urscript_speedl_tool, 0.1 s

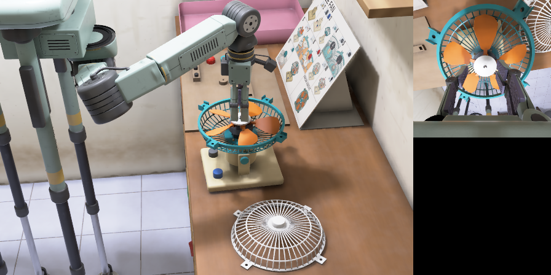R 59 887 1332, 0 100 0, -13 0 -99, 59. Base. Camera 1084, -2 59 81, 100 3 0

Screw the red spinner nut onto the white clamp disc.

speedl(in_tool([-0.044, -0.190, -0.042, -0.01, 0.02, -0.24]), a=5)
rq_move(164)
set_base([0.000, 0.000, 0.00])
